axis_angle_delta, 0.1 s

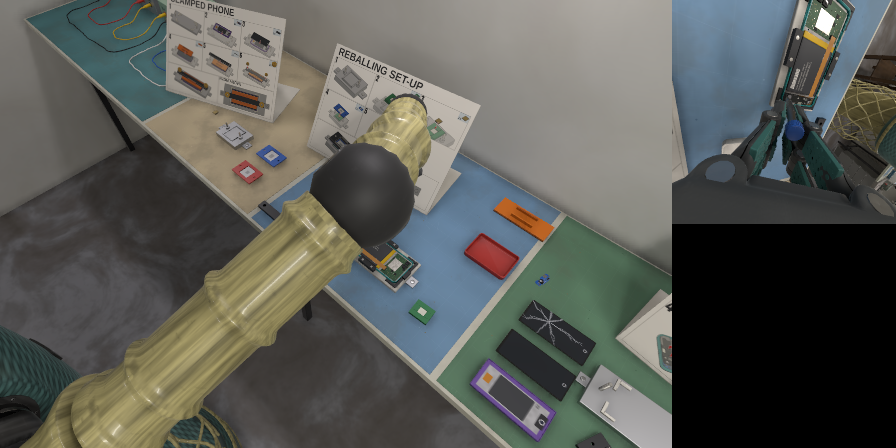R 810 -345 83, -43 13 -89, -85 27 45, 8. Base. Camera 218 -550 856, 52 26 -81, 44 -90 -1

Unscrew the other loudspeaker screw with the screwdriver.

position: -0.3 0.2 0.1; rotation: 0.26 0.93 -0.27 1.4; gripper: 0.6
base: 0.0 0.0 0.0
